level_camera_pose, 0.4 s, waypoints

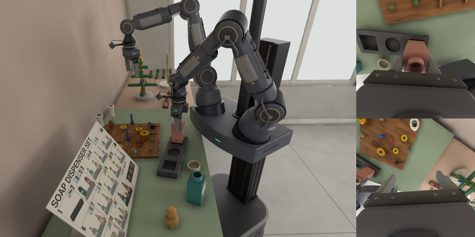R -244 366 1125, 0 100 0, -54 0 84, 110. L 0 547 878, 0 100 0, 21 1 98, 56. Base. Camera 672, 0 50 86, 100 0 0
R439591531500600500446500584110 L500637469500600500521501598056 B500500500

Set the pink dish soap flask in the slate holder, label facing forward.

L500638469500600499521501598050
